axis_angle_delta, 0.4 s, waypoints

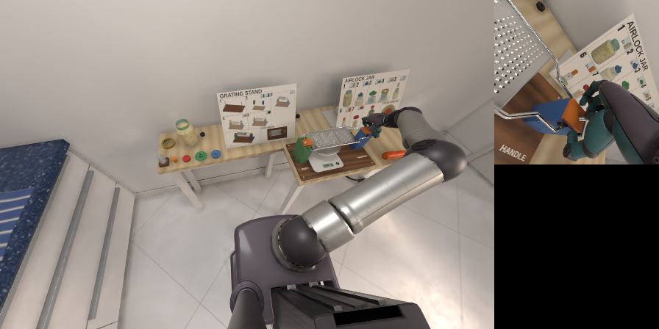R 555 -545 138, 4 -31 -95, 99 14 0, 30, tips 16 16 107, 16 77 107, 6 44 74, -10 40 66, -22 39 59. Base. Camera 11 144 778, 53 -5 -85, -10 -99 0

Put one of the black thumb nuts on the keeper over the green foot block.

position: -9.2 2.0 6.7; gripper: 2.6; thumb: 0.0 0.3 0.0; index: 0.0 0.0 0.0; middle: 0.0 0.0 -0.1; ring: 0.0 0.0 0.0; little: 0.0 0.0 0.0
base: 0.0 0.0 0.0
